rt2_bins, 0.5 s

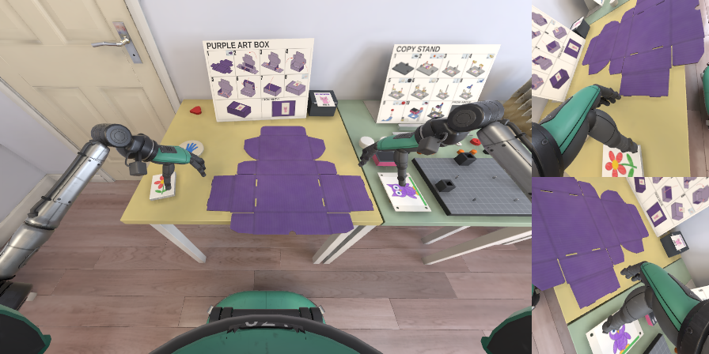R 469 -332 870, -17 -12 -98, 80 57 -21, 96, tips 15 -12 123, 21 106 124, 4 106 125, -13 107 122, -28 104 102. L 479 252 819, -7 7 -99, -59 80 10, 94, tips 15 8 124, 21 -101 125, 4 -101 125, -13 -102 122, -28 -101 104. Base. Head 0 45. Camera 138 0 1278, 61 0 -80, 0 -100 0

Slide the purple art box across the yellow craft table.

0 128 128 128 128 128 128 0 128 128 128 128 128 128 128 128 128 128 128 128 128 128 128 124 75 135 143 137 186 5 128 128 128 128 128 128 128 128 128 128 128 128 128 128 128 128 128 128 128 128
